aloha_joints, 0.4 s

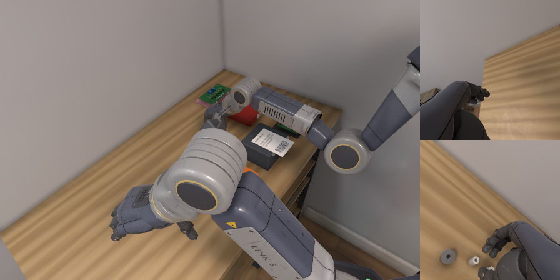R joints -18 32 44 72 -22 -58 0, 595 -316 55, 0 0 -100, 91 -41 0, 22, tips 15 28 125, 24 65 125, 6 66 126, -10 40 61, -21 39 56. L joints -4 42 -3 99 -2 -104 6, 553 155 276, 0 0 -100, -100 0 0, 96, tips 15 12 123, 21 -106 124, 4 -106 125, -13 -107 122, -28 -104 102. Torso joints 698. Base. Camera 375 325 697, 26 -66 -71, -96 -28 -9
[-0.067, 0.725, -0.059, 1.731, -0.037, -1.812, 0.104, 1.00, 0.015, 0.012, 0.123, 0.021, -0.106, 0.124, 0.004, -0.106, 0.125, -0.013, -0.107, 0.122, -0.028, -0.104, 0.102, -0.307, 0.553, 0.773, 1.260, -0.380, -1.017, 0.003, 0.23, 0.015, 0.028, 0.125, 0.024, 0.065, 0.125, 0.006, 0.066, 0.126, -0.010, 0.040, 0.061, -0.021, 0.039, 0.056, 0.698, 0.000, 0.000, 0.000]

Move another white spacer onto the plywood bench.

[-0.067, 0.725, -0.059, 1.730, -0.037, -1.812, 0.104, 1.00, 0.015, 0.012, 0.123, 0.021, -0.106, 0.124, 0.004, -0.106, 0.125, -0.013, -0.107, 0.122, -0.028, -0.104, 0.102, -0.246, 0.426, 0.816, 1.498, -0.205, -1.148, -0.178, 0.23, 0.015, 0.028, 0.125, 0.024, 0.065, 0.125, 0.006, 0.066, 0.126, -0.010, 0.040, 0.063, -0.021, 0.039, 0.058, 0.698, 0.000, 0.000, 0.000]
